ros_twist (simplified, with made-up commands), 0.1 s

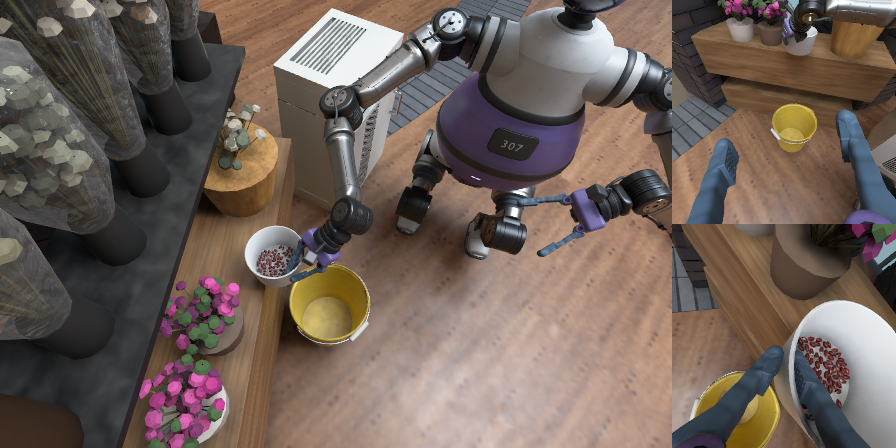R 698 -412 693, 52 -45 -72, -51 -84 15, 4. L 455 56 831, 42 -76 -50, -76 -59 26, 100. Camera 988 -230 1500, -49 -15 -86, -36 93 4

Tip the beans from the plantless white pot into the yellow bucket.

right_twist: {linear: {x: -0.045, y: 0.206, z: -0.105}, angular: {x: 0.02, y: -0.02, z: -0.28}}
right_gripper: {position: 0.000}
left_twist: {linear: {x: 0.000, y: 0.000, z: 0.000}, angular: {x: 0.00, y: 0.00, z: 0.00}}
left_gripper: {position: 0.100}
